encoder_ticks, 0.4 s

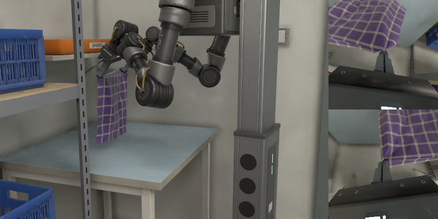R joints 14 -4 -32 119 31 -88 -27, 533 -46 1103, 62 31 -72, -49 87 -4, 2. L joints 5 12 -20 137 -1 -101 34, 465 205 1105, 63 -2 -78, -12 99 -12, 2. Torso joints 945. Base. Camera -532 1389 1236, 50 -85 -18, -86 -51 -1
2204,2004,1681,3400,2395,1043,1741,2,2108,2189,1823,3611,2038,894,2431,2,945,0,0,2048

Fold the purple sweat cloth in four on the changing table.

2191,2097,1575,3414,2409,1070,1869,1,2043,2186,1823,3612,2058,916,2434,0,945,0,0,2048
